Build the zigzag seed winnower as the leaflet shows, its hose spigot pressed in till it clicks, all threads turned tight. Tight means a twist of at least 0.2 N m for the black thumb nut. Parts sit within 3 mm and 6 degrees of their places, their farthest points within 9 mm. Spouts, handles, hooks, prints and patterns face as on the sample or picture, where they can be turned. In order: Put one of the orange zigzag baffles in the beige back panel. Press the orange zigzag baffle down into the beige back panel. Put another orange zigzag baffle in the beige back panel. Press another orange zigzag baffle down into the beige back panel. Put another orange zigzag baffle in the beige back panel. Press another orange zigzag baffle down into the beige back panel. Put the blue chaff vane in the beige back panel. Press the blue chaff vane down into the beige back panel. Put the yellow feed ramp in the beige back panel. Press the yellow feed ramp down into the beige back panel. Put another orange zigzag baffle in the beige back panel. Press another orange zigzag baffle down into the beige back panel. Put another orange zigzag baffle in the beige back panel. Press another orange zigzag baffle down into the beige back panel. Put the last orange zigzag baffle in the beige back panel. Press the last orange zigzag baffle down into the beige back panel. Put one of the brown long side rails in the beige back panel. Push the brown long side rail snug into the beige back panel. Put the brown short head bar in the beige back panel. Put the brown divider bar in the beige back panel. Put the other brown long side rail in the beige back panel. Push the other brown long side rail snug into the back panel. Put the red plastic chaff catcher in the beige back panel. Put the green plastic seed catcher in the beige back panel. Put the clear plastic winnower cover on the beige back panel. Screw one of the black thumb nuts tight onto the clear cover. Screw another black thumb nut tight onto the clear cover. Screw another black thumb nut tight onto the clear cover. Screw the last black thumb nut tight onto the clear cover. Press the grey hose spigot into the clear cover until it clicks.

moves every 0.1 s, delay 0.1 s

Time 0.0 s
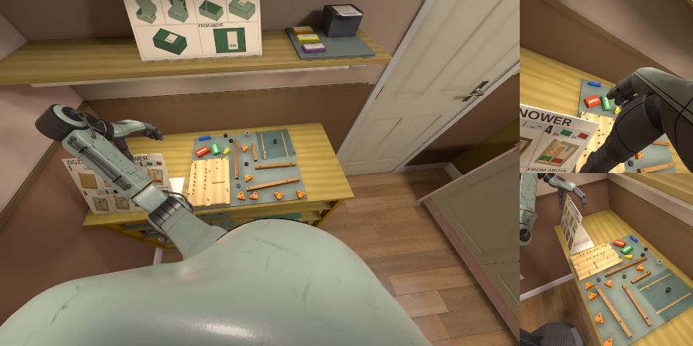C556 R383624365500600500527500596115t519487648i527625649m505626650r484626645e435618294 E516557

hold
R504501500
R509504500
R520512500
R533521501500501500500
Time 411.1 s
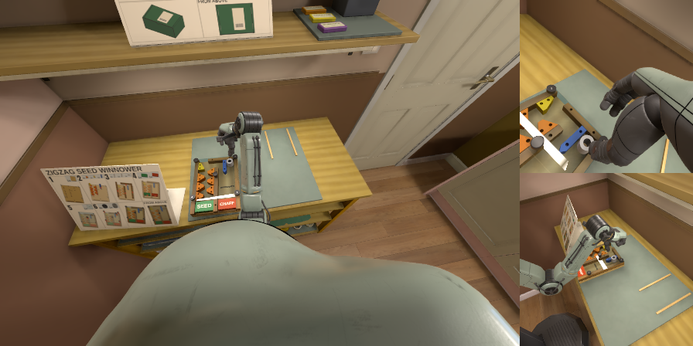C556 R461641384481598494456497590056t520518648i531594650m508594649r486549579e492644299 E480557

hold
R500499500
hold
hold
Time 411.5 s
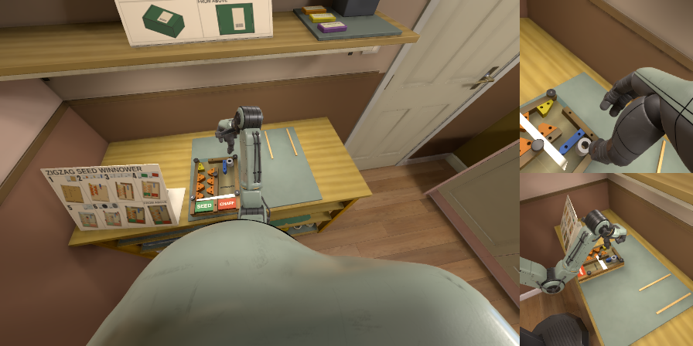C556 R461639383481598494456497590056t520518648i531594650m508594649r486548579e492644300 E480557

hold
hold
hold
hold
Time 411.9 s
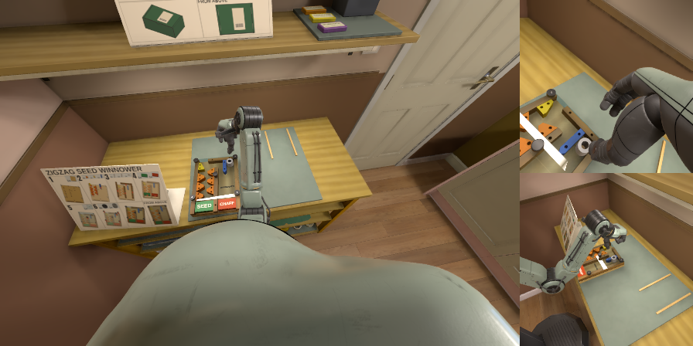C556 R461639383481598494456497590056t520518648i531594650m508594649r486548579e492644300 E480557

hold
hold
hold
hold
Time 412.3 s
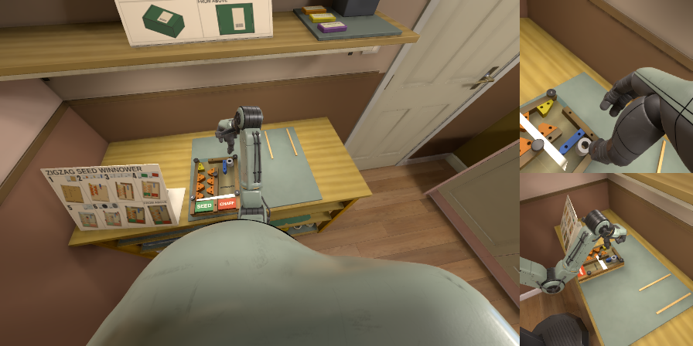C556 R461640383481598494456497590056t520518648i531594650m508594649r486548579e492644300 E480557

done
